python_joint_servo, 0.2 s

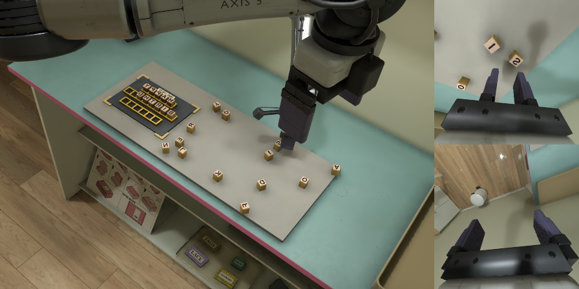R joints 113 4 -98 57 112 -97 53, 607 6 688, 0 0 -100, 0 100 0, 94. L joints 24 65 -80 92 53 -43 74, 294 441 75, 0 0 -100, -54 84 0, 31. Torso joints 731. Base. Camera 825 -394 1082, -47 48 -74, 67 74 6
right.servo_j([1.965, 0.075, -1.709, 0.997, 1.958, -1.696, 0.919])
right.gripper.move(0.094)
left.servo_j([0.417, 1.130, -1.395, 1.602, 0.923, -0.752, 1.285])
left.gripper.move(0.031)
torso.move(0.731)
base.move(0.000, 0.000, 0.000)

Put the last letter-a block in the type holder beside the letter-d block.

left.servo_j([0.505, 1.064, -1.361, 1.414, 1.106, -0.787, 1.097])
